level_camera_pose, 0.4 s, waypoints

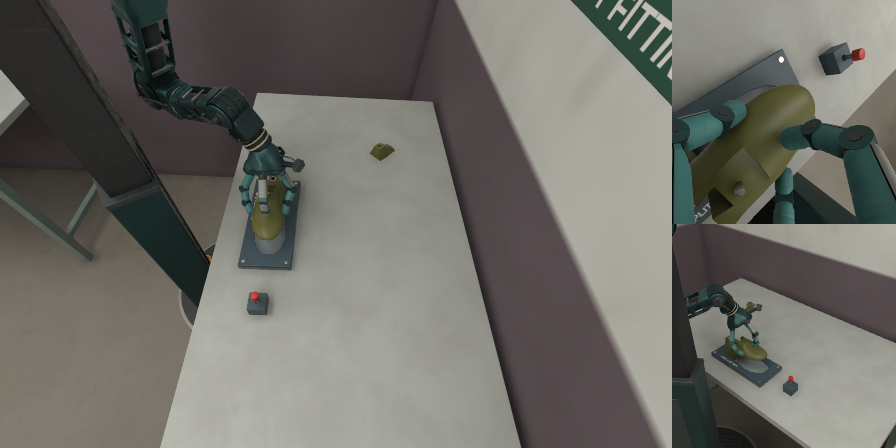R -137 613 453, 0 81 -58, -85 -30 -43, 51, tips 0 -46 152, 5 3 141, -44 25 152. Base. Camera 724, 4 82 57, 100 -4 0
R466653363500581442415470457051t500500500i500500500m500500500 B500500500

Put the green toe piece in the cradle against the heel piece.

R465658363499580440415468458037t499530491m544486485
